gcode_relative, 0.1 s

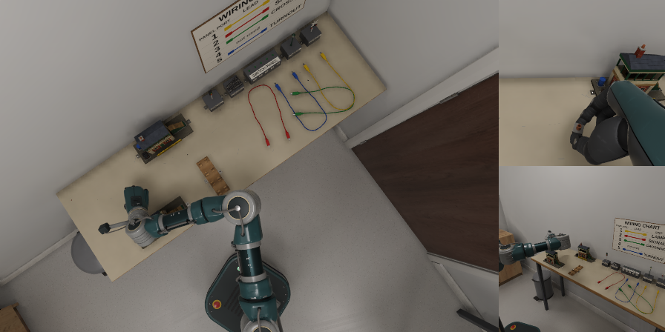R 639 -229 105, 33 23 -92, 61 -79 2, 0, tips 15 37 123, 16 58 124, 7 45 63, -10 42 56, -22 42 51. Base. Camera 276 -451 1277, 6 -9 -99, -84 -54 0

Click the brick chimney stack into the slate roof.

G91 G1 X-15.0 Y9.3 Z11.7 A0.2 B0.0 C3.8 S0.0
